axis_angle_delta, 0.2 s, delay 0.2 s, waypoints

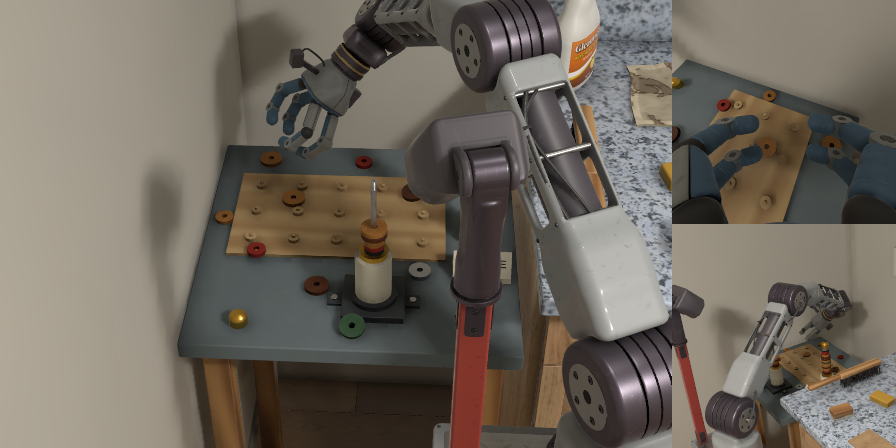R 866 465 97, -28 64 -71, 92 40 0, 47, tips 19 -32 131, 18 31 130, -18 32 131, -18 -32 130. Camera -563 249 1118, 77 7 -64, 8 -100 -2

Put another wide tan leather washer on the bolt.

position: 6.7 4.6 -3.4; rotation: 0.19 -0.09 -0.98 2.8; thumb: 0.0 0.0 0.0; index: 0.0 0.0 0.0; middle: 0.0 0.0 0.0; ring: 0.0 0.0 0.0
